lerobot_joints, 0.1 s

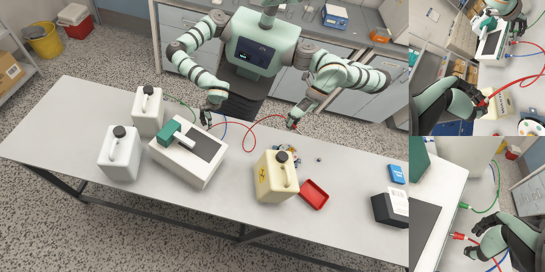R joints 89 34 -66 85 129 -127 -120, 525 -40 97, 36 39 -85, -47 -71 -52, 30, tips 12 19 105, 19 60 105, 6 63 105. L joints 101 83 -64 107 123 -98 47, 494 266 282, -3 25 -97, -87 47 14, 10, tips 13 -27 104, 21 -49 106, 6 -50 105. Torso joints 251. Base. Camera 1042 106 853, -51 -15 -85, -43 89 11
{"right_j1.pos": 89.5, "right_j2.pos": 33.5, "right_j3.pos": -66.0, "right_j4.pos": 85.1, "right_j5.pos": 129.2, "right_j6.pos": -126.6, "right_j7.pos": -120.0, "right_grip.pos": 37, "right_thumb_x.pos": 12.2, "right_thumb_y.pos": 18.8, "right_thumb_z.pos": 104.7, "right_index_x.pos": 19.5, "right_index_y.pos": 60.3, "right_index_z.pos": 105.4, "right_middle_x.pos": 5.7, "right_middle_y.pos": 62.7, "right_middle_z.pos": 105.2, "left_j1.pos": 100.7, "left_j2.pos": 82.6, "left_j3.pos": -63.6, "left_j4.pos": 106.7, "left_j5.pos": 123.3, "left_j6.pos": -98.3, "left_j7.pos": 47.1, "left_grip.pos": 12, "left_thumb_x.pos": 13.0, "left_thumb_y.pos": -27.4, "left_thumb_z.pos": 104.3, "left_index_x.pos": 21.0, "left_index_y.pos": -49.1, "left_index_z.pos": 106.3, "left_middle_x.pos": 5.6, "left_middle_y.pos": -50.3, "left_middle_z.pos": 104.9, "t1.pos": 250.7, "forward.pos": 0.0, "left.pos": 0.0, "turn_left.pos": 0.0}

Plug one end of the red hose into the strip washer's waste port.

{"right_j1.pos": 89.7, "right_j2.pos": 33.9, "right_j3.pos": -66.2, "right_j4.pos": 85.5, "right_j5.pos": 129.7, "right_j6.pos": -126.2, "right_j7.pos": -118.5, "right_grip.pos": 68, "right_thumb_x.pos": 12.9, "right_thumb_y.pos": 5.7, "right_thumb_z.pos": 104.8, "right_index_x.pos": 19.5, "right_index_y.pos": 73.2, "right_index_z.pos": 105.4, "right_middle_x.pos": 5.7, "right_middle_y.pos": 75.0, "right_middle_z.pos": 105.3, "left_j1.pos": 100.7, "left_j2.pos": 82.5, "left_j3.pos": -63.6, "left_j4.pos": 106.7, "left_j5.pos": 123.4, "left_j6.pos": -98.3, "left_j7.pos": 47.1, "left_grip.pos": 0, "left_thumb_x.pos": 15.3, "left_thumb_y.pos": -41.2, "left_thumb_z.pos": 100.1, "left_index_x.pos": 18.7, "left_index_y.pos": -39.2, "left_index_z.pos": 102.5, "left_middle_x.pos": 5.2, "left_middle_y.pos": -45.3, "left_middle_z.pos": 102.8, "t1.pos": 250.6, "forward.pos": -0.1, "left.pos": -0.1, "turn_left.pos": 0.0}
